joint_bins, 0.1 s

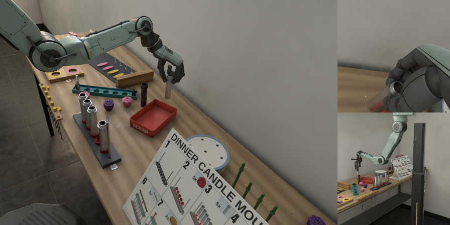R joints 21 26 77 -22 -70 36, 688 -292 158, 3 -3 -100, 57 -82 4, 18, tips 20 37 148, 31 74 150, 8 74 149, -13 51 68. Torso joints 832. Base. Camera -131 -715 689, 71 35 -61, 51 -85 11

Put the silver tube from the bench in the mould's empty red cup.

130 122 139 134 127 117 7 128 130 128 128 128 128 128 127 128 128 128 128 128 128 128 128
